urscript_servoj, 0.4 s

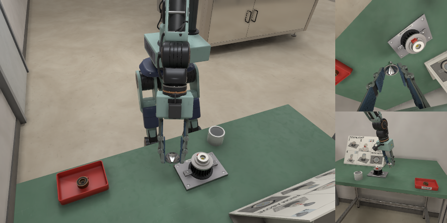R joints 19 36 -1 99 3 23 -4, 609 -208 976, 36 -12 -93, 32 95 0, 41. Torso joints 410. Base. Camera 1011 -373 1506, -72 26 -65, 32 95 3
servoj([0.3385, 0.6212, -0.0135, 1.7329, 0.0449, 0.3987, -0.0655])
rq_move(178)
set_torso([0.410])
set_base([0.000, 0.000, 0.0000])

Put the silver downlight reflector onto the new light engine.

servoj([0.1821, 0.5318, -0.0181, 1.8180, 0.0109, 0.4058, 0.0035])
rq_move(196)
